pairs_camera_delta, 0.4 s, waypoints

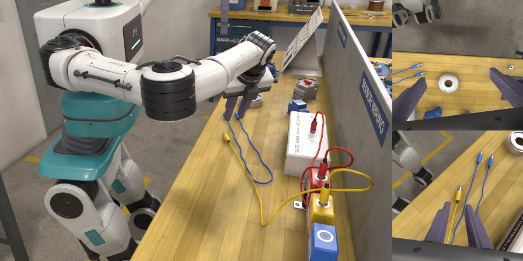R 110 -46 977, -12 54 84, 95 -18 25, 30. L 103 -387 1267, 0 88 48, 7 -47 88, 128. Base. Camera 548, 0 -88 -48

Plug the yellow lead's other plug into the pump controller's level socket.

R: position x=-3 y=+52 z=+54 rotation rx=+5.8 ry=+0.8 rz=+5.3 | L: position x=+0 y=+0 z=+0
